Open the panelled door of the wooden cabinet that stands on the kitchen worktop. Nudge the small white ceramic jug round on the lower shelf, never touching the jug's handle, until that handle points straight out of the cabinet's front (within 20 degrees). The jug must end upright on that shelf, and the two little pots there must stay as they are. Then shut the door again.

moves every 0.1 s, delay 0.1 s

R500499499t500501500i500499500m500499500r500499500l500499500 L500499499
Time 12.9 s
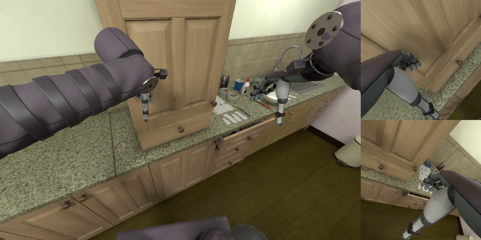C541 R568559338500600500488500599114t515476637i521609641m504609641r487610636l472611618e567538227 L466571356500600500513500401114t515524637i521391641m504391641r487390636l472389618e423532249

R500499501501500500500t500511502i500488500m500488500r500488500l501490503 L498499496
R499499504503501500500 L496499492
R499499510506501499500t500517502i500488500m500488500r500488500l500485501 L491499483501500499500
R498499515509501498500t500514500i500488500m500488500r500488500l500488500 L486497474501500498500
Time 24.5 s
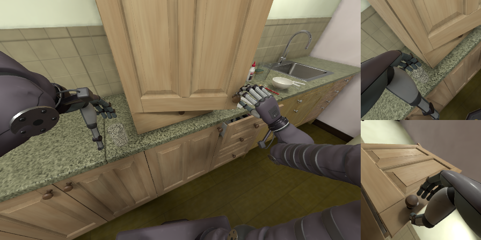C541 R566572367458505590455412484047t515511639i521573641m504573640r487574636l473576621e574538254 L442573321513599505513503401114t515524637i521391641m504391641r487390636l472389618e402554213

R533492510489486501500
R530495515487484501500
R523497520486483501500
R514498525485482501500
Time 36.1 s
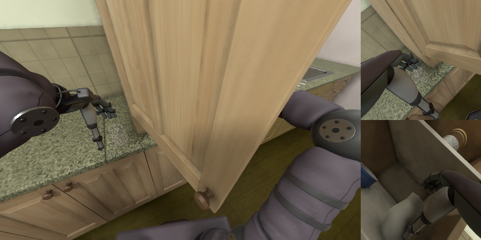C540 R525561427453546575451415521114t515474637i521609641m503609641r488610636l472607620e579541293 L444568323513599505514503401114t515524637i521391641m504391640r487390636l472389618e405549214

R471499497500498500500t500501501
R472498499500497500500
R472498501
R474498503501498500500
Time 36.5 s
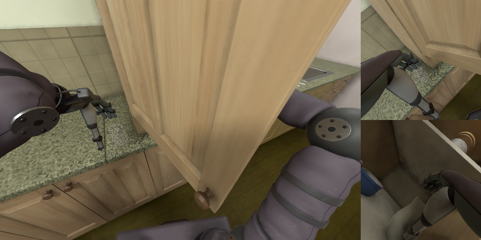C541 R517566424452546575450416520114t515475637i521609641m503609641r488610636l472607620e576546290 L443573321513599505513503401114t515524637i521391641m504391641r487390636l472389618e402554213

R478499503501498500500
R484500502
R491499501500499500500t499497499
Rt499496499
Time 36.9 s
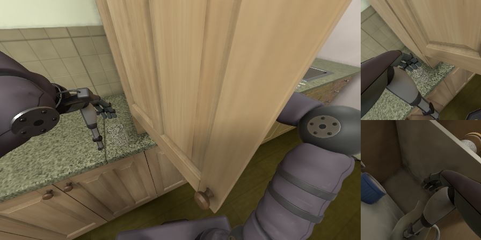C540 R509561428449546573450415518114t516478638i521609641m503609641r488610636l472607620e576542297 L444568323513599505514503401114t515524637i521391641m504391641r487390636l472389618e405549214

hold
Rt500501500
Rt500501501
hold
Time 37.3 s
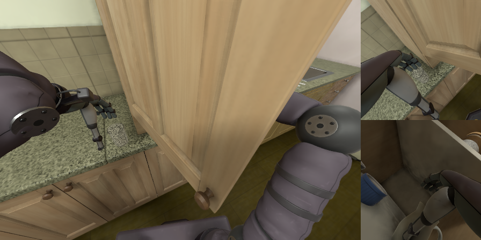C540 R508561428449546573450415518114t515475637i521609641m503609641r488610636l472607620e576542297 L444568323513599505514503401114t515524637i521391641m504391640r487390636l472389618e405549214

R502499498500501501500
R505499496500502504500
R507498497500504506500
R508498501499505509500
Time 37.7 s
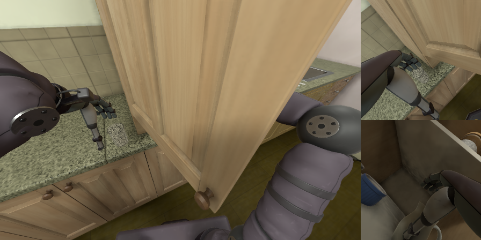C540 R509561428449544574453414519114t515475637i521609641m503609641r488610636l472607620e576542296 L444568323513599505514503401114t515524637i521391641m504391641r487390636l472389618e405549214

R503499507499505509500
R494499512499504507500
R485499515500503504500
R480499517
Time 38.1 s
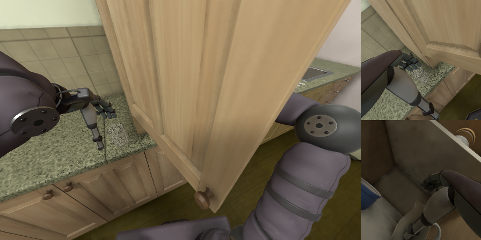C541 R508566428450541576462410523114t515475637i521609641m503609641r488610636l472607620e573547295 L443573321513599505513503401114t515524637i521391641m504391641r487390636l472389618e402554213

R479498518500502500500
R480499520
R482499522
R485499524501501500500
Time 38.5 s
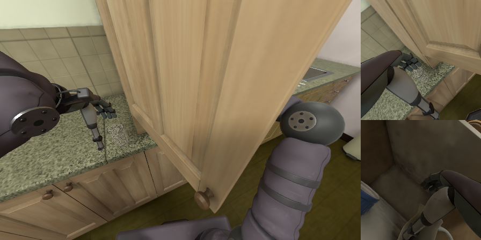C540 R501561438450541576462411523114t515475637i521609641m503609641r488610636l472607620e571545306 L444568323513599505515503401114t515524637i521391641m504391641r487390636l472389618e405549214

R487499525
R490499526501502500500
R492499523
R495498519
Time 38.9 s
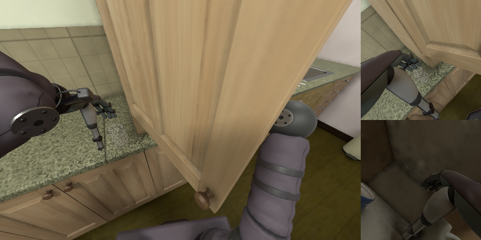C540 R498561446451541577462410523114t515475637i521609641m503609641r488610636l472607620e568549312 L444568323513599505515503401114t515524637i521391641m504391640r487390636l472389618e405549214

R498498512500501501500
R500498506501502502500
R502499501501503503500
R502499499501503504500
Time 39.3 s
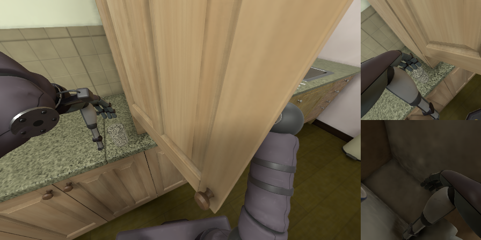C540 R497560450452540578464410524114t515475637i521609641m503609641r488610636l472607620e566551316 L444568323513599505514503401114t515524637i521391641m504391640r487390636l472389618e405549214

R503498499500503504500
hold
hold
hold
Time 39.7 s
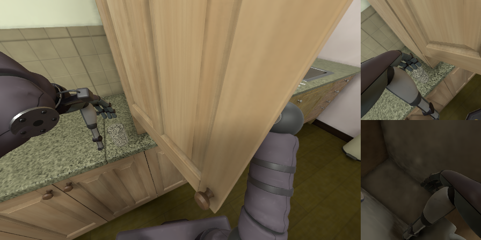C540 R497560450453538580468409525114t515475637i521609641m503609641r488610636l472607620e565551315 L444568323513599505514503401114t515524637i521391641m504391640r487390636l472389618e405549214

hold
R501499497501500499500
R502500495501499498500
R505500496501499497500
R507500500501499497500
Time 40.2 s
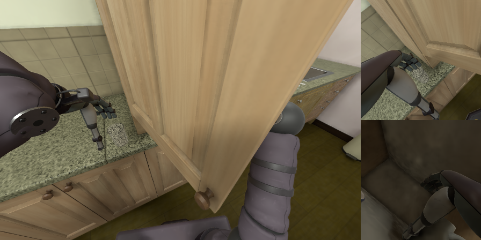C540 R498560450453538580467409524114t515475637i521609641m503609641r488610636l472607620e565551315 L444568323513599505514503401114t515524637i521391641m504391641r487390636l472389618e405549214

R507500508501500498500
R506499515501501499500
R505499519
R504499519500502500500
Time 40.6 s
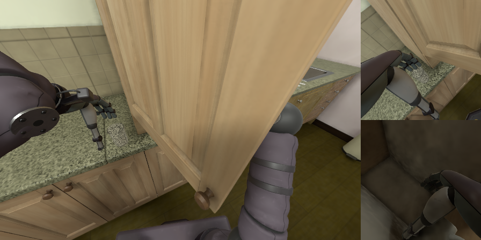C540 R500560454454538580465409523114t516475637i521609641m503609641r488610636l472607620e565553318 L444568323513599505514503401114t515524637i521391641m504391640r487390636l472389618e405549214

R504499516
R503498510
R499498502
R495497493
